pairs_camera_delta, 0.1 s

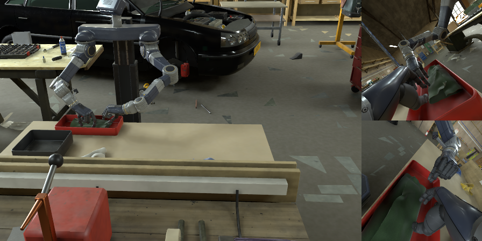R -539 24 2045, 1 90 43, 98 7 -16, 56, tips 15 11 124, 24 82 125, 6 83 125, -10 40 66, -22 39 60. L -422 -5 2027, -55 73 42, 83 54 15, 9, tips 15 -30 124, 15 -64 125, 6 -44 74, -10 -40 66, -21 -39 59. Base. Camera 1744, -1 -90 -43

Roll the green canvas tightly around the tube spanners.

R: position x=+0 y=+1 z=+0 rotation rx=+0.0 ry=-0.1 rz=+0.3 grip=-1 thumb thumb_x=+0 thumb_y=+0 thumb_z=+0 index index_x=+0 index_y=+1 index_z=-1 middle middle_x=+0 middle_y=+1 middle_z=+1 ring ring_x=+0 ring_y=+0 ring_z=+0 little little_x=+0 little_y=+0 little_z=+0 | L: position x=+0 y=+0 z=+0 grip=+1 thumb thumb_x=+0 thumb_y=+0 thumb_z=+0 index index_x=+0 index_y=+0 index_z=+0 middle middle_x=+0 middle_y=+0 middle_z=+0 ring ring_x=+0 ring_y=+0 ring_z=+0 little little_x=+0 little_y=+0 little_z=+0 | base forward=+0 left=+0 turn_left=+0.0
